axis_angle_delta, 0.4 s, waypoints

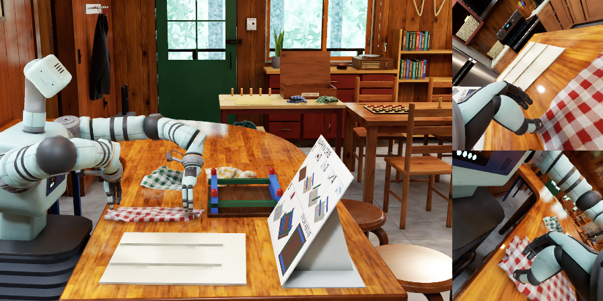R 313 -82 1054, 0 0 -100, 2 100 0, 31, tips 13 18 104, 18 61 105, 3 61 105. L 536 -84 1051, 0 -1 -100, -3 100 -1, 30, tips 13 -18 104, 18 -61 105, 3 -61 105. Base. Camera 695 -1695 1626, -3 97 -24, 100 3 0

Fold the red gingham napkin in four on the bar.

right position: 0.7 7.2 -1.2; rotation: -1.00 -0.01 0.10 9.2; gripper: 4.0; thumb: 0.0 -0.5 0.0; index: 0.0 0.3 0.0; middle: 0.0 0.4 0.0
left position: 2.0 4.8 -1.2; rotation: -0.78 -0.63 -0.06 12.2; gripper: 4.0; thumb: 0.0 0.5 0.0; index: 0.0 -0.5 0.0; middle: 0.0 -0.5 0.0
base: 0.0 0.0 0.0
